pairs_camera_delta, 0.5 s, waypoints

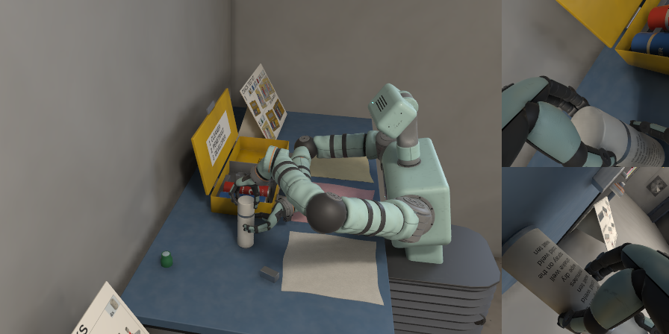R -10 173 1446, -100 5 8, -4 50 -86, 45, tips 13 12 104, 17 70 105, 4 70 106. L -17 109 1414, -3 88 48, 90 24 -37, 45, tips 13 -6 105, 19 -63 105, 3 -64 105. Base. Camera 946, 2 -87 -49

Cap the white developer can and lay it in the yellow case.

R: position x=+0 y=+0 z=+1 rotation rx=+0.1 ry=+0.1 rz=+0.0 grip=-15 thumb thumb_x=+2 thumb_y=+33 thumb_z=-10 index index_x=+0 index_y=-23 index_z=-4 middle middle_x=-1 middle_y=-12 middle_z=-2 | L: position x=+0 y=-1 z=-1 rotation rx=+0.0 ry=-0.1 rz=+0.1 grip=+4 thumb thumb_x=+0 thumb_y=+3 thumb_z=+0 index index_x=+0 index_y=-2 index_z=+0 middle middle_x=+0 middle_y=-3 middle_z=+0 | base forward=+0 left=+0 turn_left=+0.0
